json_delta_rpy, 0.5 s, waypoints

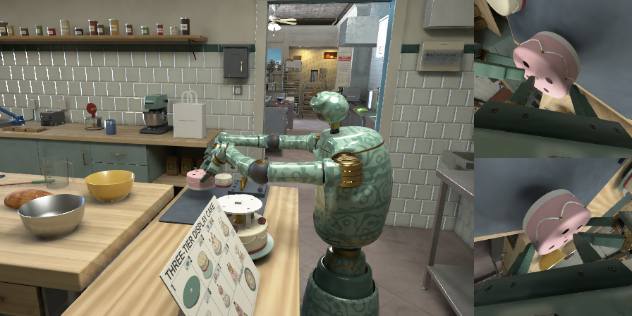R 707 -214 136, 38 70 -60, -60 68 42, 76. L 686 -119 135, 59 -39 -70, 6 89 -45, 69. Base. Camera 368 1419 637, 10 -96 -26, -99 -11 1

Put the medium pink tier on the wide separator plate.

{"right": {"position": {"x": -13.4, "y": 30.3, "z": 14.5}, "rotation": {"roll": 1.0, "pitch": 0.4, "yaw": 1.5}, "grip": 0.66}, "left": {"position": {"x": -11.6, "y": 14.0, "z": 16.3}, "rotation": {"roll": -1.4, "pitch": -0.6, "yaw": -0.9}, "grip": 0.59}, "base": {"forward": 0.0, "left": -0.6, "turn_left": 0.0}}
